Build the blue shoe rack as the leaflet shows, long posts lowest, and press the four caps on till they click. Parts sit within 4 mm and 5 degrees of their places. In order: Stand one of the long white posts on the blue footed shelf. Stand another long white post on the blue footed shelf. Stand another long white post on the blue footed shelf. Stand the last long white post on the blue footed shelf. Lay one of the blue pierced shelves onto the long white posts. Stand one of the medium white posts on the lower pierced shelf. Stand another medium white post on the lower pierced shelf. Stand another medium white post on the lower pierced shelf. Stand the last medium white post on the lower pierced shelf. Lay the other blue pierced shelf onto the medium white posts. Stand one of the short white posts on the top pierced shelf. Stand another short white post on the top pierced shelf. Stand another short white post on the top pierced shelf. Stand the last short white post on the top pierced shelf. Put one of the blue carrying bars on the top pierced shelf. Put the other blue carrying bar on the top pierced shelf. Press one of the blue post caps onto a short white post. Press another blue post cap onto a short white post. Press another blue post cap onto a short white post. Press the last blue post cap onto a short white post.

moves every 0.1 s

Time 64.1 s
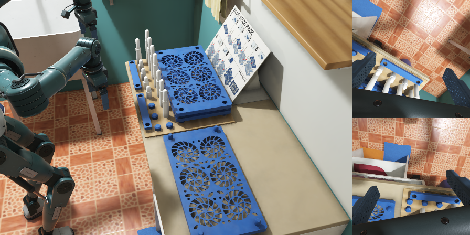C543 R430717503500600499443500582110e405654433 L410702584501600500444500583110e350654629

hold
hold
R500500499500502500500
R501500499500505499500
R502501498501508499500
R503501497501511499500
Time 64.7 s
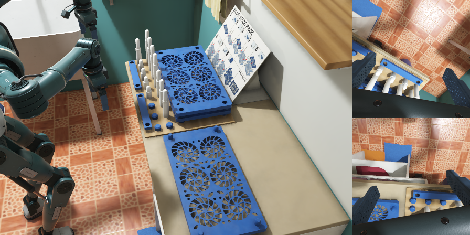C543 R431717503500600500451500587110e404655433 L410702584501600500444501583110e350654629

R503501496502514499500
R503501496502516498500
R504501496502519498500
R504502497502522498500e497508495
R505502497503525499500e496510493
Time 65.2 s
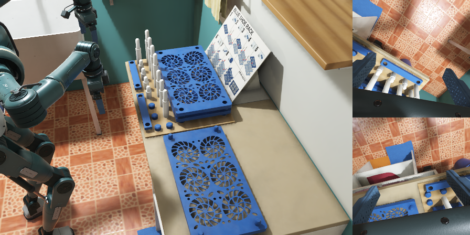C543 R433718501504600503483498598110e403660430 L410702584501600500444501583110e350654629

R505503498504526499500
R505503499505528498500
R504504501505529499500
R504503503506531499500e500520497
R505504505506532500500e502524497
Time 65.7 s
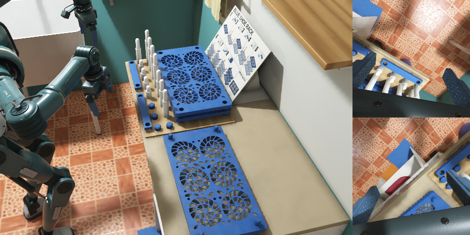C543 R435719501510599509535488593110e402668427 L410702584501600500444501583110e350654629

R504504508507532500500e504525500
R504503510508532500500e506521503
R504502513508532500500e506521504 Le500501500
R504501515509532501500e508520507
R504500519510533501500e510520509
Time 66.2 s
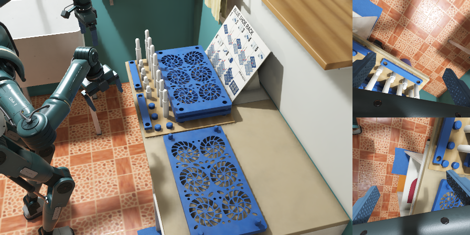C543 R437720508516597516580478556110e405680429 L410702584501600500444501583110e350654629

R503500520510532501500e511519511
R503497521510530501500e512516513
R503496523510529501500e514514516
R502494524510528501500e515511518
R502493524510527501500e515508518
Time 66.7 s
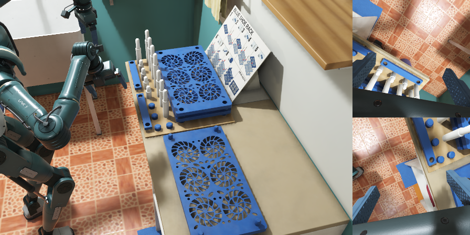C543 R439718520525594522596474503110e412689436 L410702584501600500444500583110e350654629

R501492524511526500500e514506518
R501491523511524500500e513504518
R500490522511522500500e512502517
R499489522511521500500e512500517
R499489521510519500500e512499516
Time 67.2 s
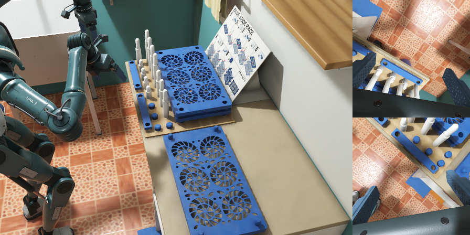C543 R439713532535589527588477459110e419691445 L410702584501600500444500583110e350654629

R499489519509517500500e512497517
R499490517509515500500e510497516
R499490515508513500500e508496512
R499491513508511500500e506495511
R498492511507510500500e506497510
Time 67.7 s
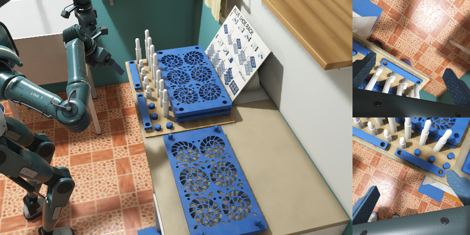C543 R438708540543585530575485435110e424689453 L410702584501600500444500583110e350654629

R498494508505508500500e505498508
R499494507504506499500e504497506
R500496505503504499500e502496504
hold
hold
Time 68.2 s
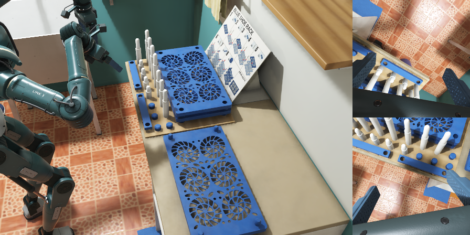C543 R438706542546583531569489429110e425687456 L410702584501600500444500583110e350654629

hold
hold
R500499500 L500499500
R500494500e500495500 L500494500e500494500
R500486500e500487500 L500486500e500486500
R500479500e500479501 L500479500e500478500
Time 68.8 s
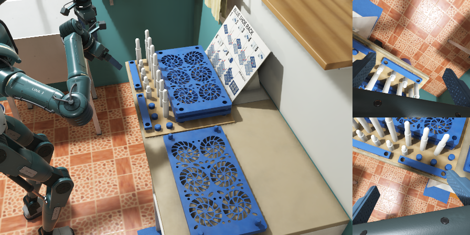C543 R438702542546583531569488429110e425685456 L410698584501600500444501583110e350652629

R499474500e501475501 L500474500e500475499
R500472500e501475502 L500472500e500475499
R500475500e501477501 L500475500e500477499
R500480500e500480500 L500480500e500480500
R500482500e500481500 L500483500e500481500
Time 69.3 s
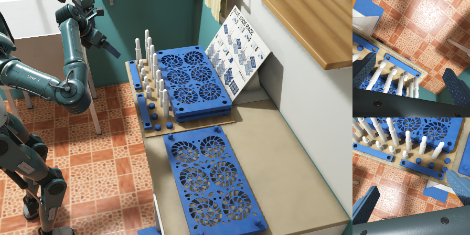C543 R438689542546583531569488429110e426673457 L410685584501600500444501583110e349639628

R500486500e499483499 L500486500e500483501
Re499489498 Le500490502
hold
hold
hold
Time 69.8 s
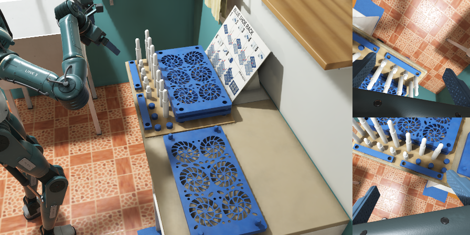C543 R438687542546583531569488429110e425668456 L410683584501600500444500583110e350635629

hold
B501500499
B507497492
B516492481
B528486467
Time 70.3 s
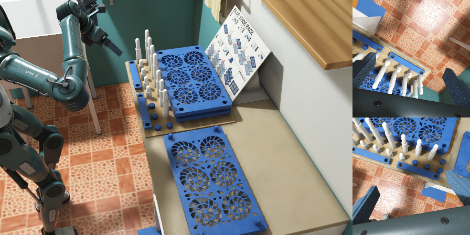C543 R442687539547583530567488426110e427668454 L416682582501600500447501585110e355635628

B538480455
B547475445
B553471437
B557469432
B558468430
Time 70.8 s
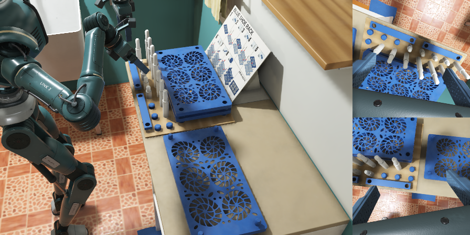C543 R472687512552583519549488414110e437668434 L456682559501600500467501594110e402635619

B557469431
B555470433
B550473439
B544477448
B535482459
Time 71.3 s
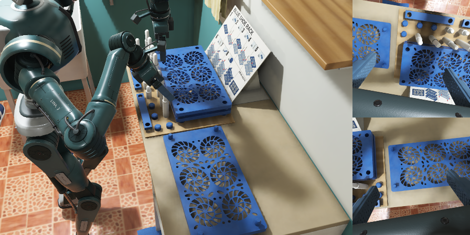C543 R494687479555583507529489405110e443668410 L489683529500600500488500599110e452635598

B525487471
B513493484
hold
hold
hold
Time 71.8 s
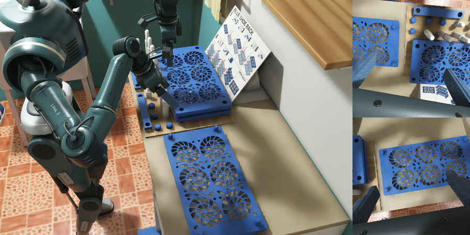C543 R497687472555583505525488404110e444668403 L494682522501600499492501600110e463635591

hold
hold
hold
hold
R499501506500499500500 L498503508500496501500
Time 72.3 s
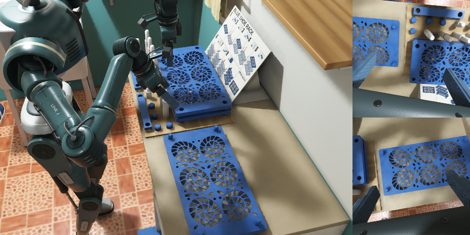C543 R497687472555583505525488404110e444668403 L494682522501600499492501600110e463635591

R498503512500498500460 L497506517500490502460
R497505520500497499460 L496510529499482503460
R497506526501496499460 L494512537499476504460
R496509534501494499460 L493514541498470505460
R495510539501493499460 L492514540498466505460
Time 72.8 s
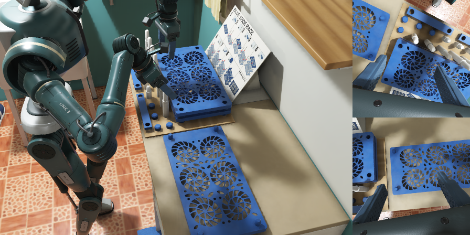C543 R495690486556582510533489406078e451671410 L491688539495600496452501588074e460638606

R494511543502491499466 L493513538497464506500
R494511544502490499500 L494512536496464505500e482507538
R494511545502489499500 L495512534495464504500e479505537
R494511546502488498500 L495511532495464504500
R493511546502488498500 L495511531495464503500
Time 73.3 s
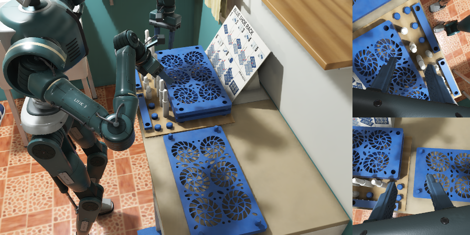C543 R492696509555580523550491414048e462677424 L488694557493598483409501541048e450642626

R493510545503487499500 L496511529495464502500
R493510545503487499500 L497511529494464501500
R493510545503487498500 L497510529494464501500
R492511546503486499500 L497510529494464500500
R492511546503486499500e508506525 L498510529494464499500e465506526
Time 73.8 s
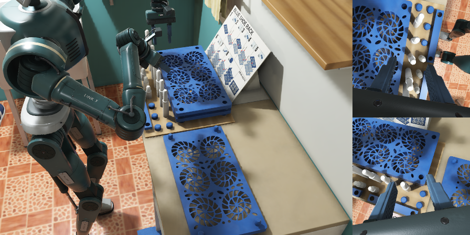C543 R488702533549578540569494428048e468683439 L487700573507596472403500476048e434647643

R492510545504486499500 L498510530494464498500
R492509545504486499500 L498510530495464497500
R492510545503487500500 L498511531495463496500
R492510545503487500500 L498510532496464496500
R492510545503487500500 L497510534496464496500
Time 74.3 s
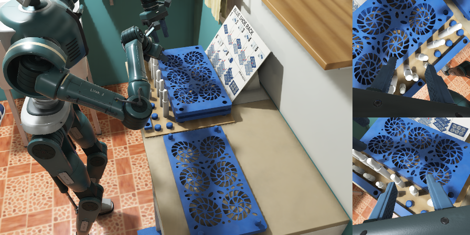C543 R484707557538575555584497446048e471686454 L486705589531592475438500422048e415652653

R492510544503488499500 L496511534497464495500
R492510544503489500500 L494511536498463494500
R492510544503489500500 L492511537499463494500
R492510542503490500500 L489511539499463494500
R493510540502492500500 L486511541500464494500
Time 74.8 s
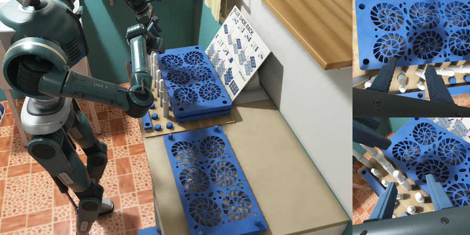C543 R480712580526572564593499463048e470689470 L482711608550587500499500400048e399657657

R494509536502493500500 L480511542501465494500
R495509531502494500500 L476511540501468494500
R496510523501496500500 L477512534502473495500
R497511517501498500500 L481512527502480497500
R499511509 L489513515501489499500
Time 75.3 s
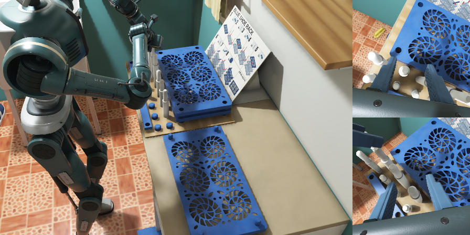C543 R478718593521571567596500471048e468691482 L471717626551582526545500411048e385659658

R500510502 L495513506500495500500
L499508501
R500502499 L500503500
hold
hold
R499506501500499501500 L501506500501500499500
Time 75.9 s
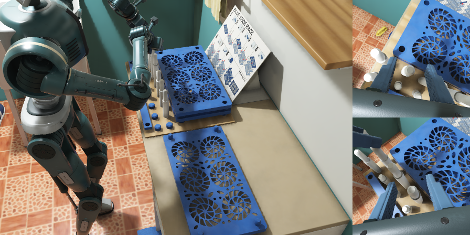C543 R478720593521570568596500471048e467692482 L471720627551582527547500412048e385660658

R498514502 L502513500
R497522502500500501500 L502521499
R498527501 L501526499
R499528500 L500527500
R500525500500500500482 L500523500500500500482
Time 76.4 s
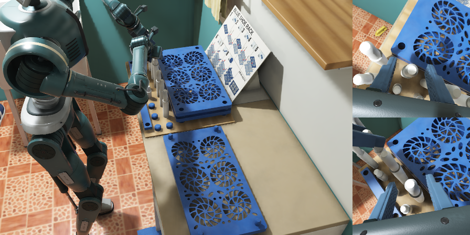C543 R476732594520571568596501471048e465697482 L471732627551582527548500412048e390661658

R501520499 L500518500
R500513500 L499512500
R500507500 L499506500
L500502500
R500500500
R500500500500500500470 L500500500500501500470
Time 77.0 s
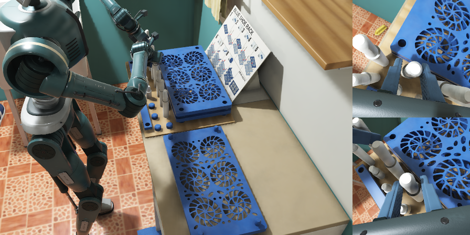C543 R477737594520571568596501471030e463700482 L471737627551582527548500412030e392661658

hold
hold
hold
R500498500 L500499500
R500491500 L500495500
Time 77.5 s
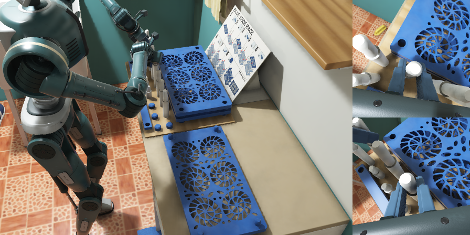C543 R477737594520571568596501471017e463700482 L471737627551582527547500412018e392661658

R500483500e507489500 L500491500
R500472499e509485501 L500486500
R501462499500501500500 L500481500
R502452497500504500500 L501475499
R503447495500506500500 L502472499500501500500
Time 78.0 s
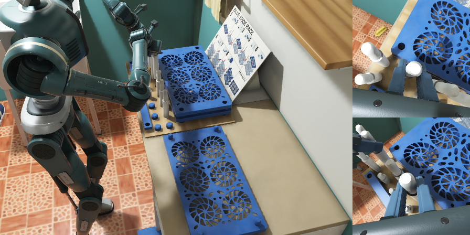C543 R477721593522571567595501469017e467692482 L471728627551581527547500412018e388660658

R507446490500507500500 L506469496500503500500
R511448484500507500500 L512468493500504500500
R517455474500508500500 L518471488500504500500
R522463466500509500500 L523476485500505500500
R527475459500509500500e505491484 L527482482500506500500e531492498
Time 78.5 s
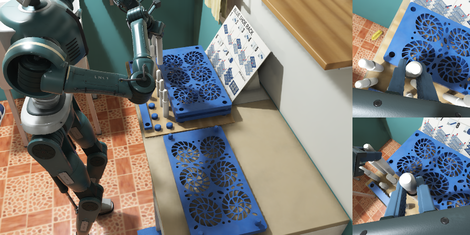C543 R484696582531571564590501456017e473681477 L478713622553582523541500409018e393659658

R529487455500510501500e505494464 L528487480500506500500
R531498452500510500500 L528489477500506499500
R531504450500511500500 L526493473500507500500
R529508451500511500500 L524494470500507500500
R529509450500511500500 L522495469500507500500
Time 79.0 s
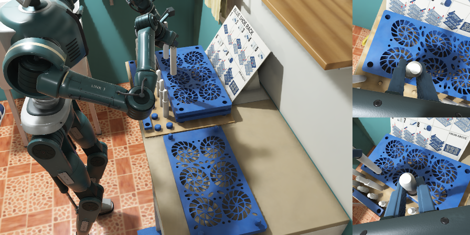C543 R500694558542571557580501439017e473681456 L492708609555582517529500404018e411654655

R528509450500511500500 L520496468500508500500
R527509450500512500500 L519497467500508500500e531491487
R527509449500513500500 L518497466499508499500
R526510449500513500500 L517497466500508499500
R525510448499512500500 L516497465500508500500
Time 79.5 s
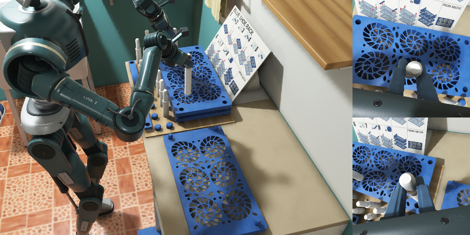C543 R514699531553571546565501424017e466684437 L502706592557581509516500401018e427651648

R524510448499512500500 L515498465500508500500
R524510447500513500500 L515499464500508500500
R523510447500513500500 L514499465500508500500e526495479
R523511447500512499500 L514499464499508500500
R522511447500512499500 L514499465499508500500
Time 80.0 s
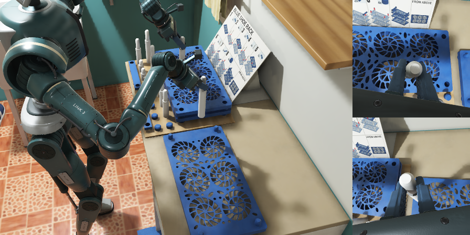C543 R526704503562571533546501411017e457684421 L509705573558582501501500400018e441649638

R522511447500512500500 L513501464500508500500
R522510447500512500500 L513502464500508500500
R522510447500512500500e486494483 L513503464500508500500e520499476
R522511447499512500500 L514503465500508500500
R522510447499511500500 L514504466500507499500
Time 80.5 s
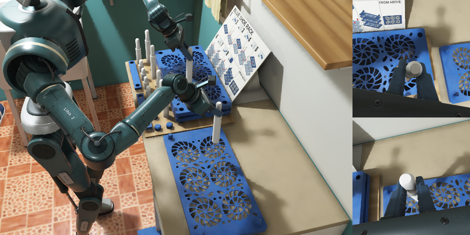C543 R538710475568571519526500403017e449682412 L516707554557582493487500401018e453649625

R522511447500510500500 L513507466500507500500
R522510447500510499500 L513510466500506500500
R523510447500510499500 L513512468500506500500
R523510448500509500500 L511514472499505499500
R523510449500508500500 L509516477499504500500e509506480
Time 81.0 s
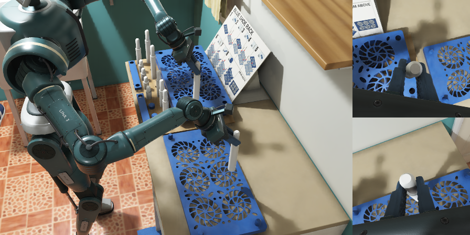C543 R550716448570571506509500400017e445682408 L523712537556582487476500403018e461654612

R521508452500507500500 L508516481500503500500e508506481
R519507456500507499500 L507514484500503500500
R517506463499505499500 L506512486
R514506470499504500500 L505509489500502499500
R510504478500503500500 L503508491
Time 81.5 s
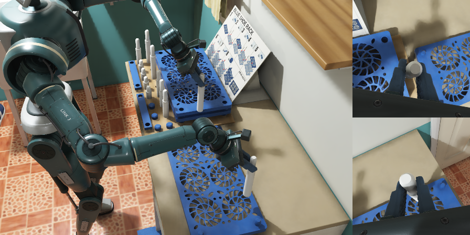C543 R560720426571571499499500400017e448682410 L527719529555582484472500404018e464657604

R506503485 L502506494500501500500
R503501492
hold
L500500500
hold
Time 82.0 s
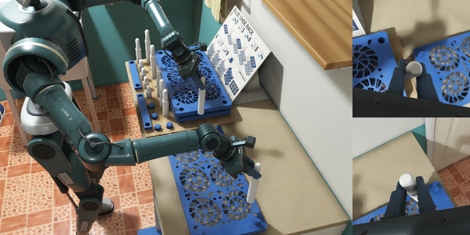C543 R561721422571571498497500400017e448682411 L527721527555582483471500404018e464658602

R500500499 L501500498
R503501490 L507500492
R506502481 L514501485
R508503476 L517501481
R508505476 L517502480
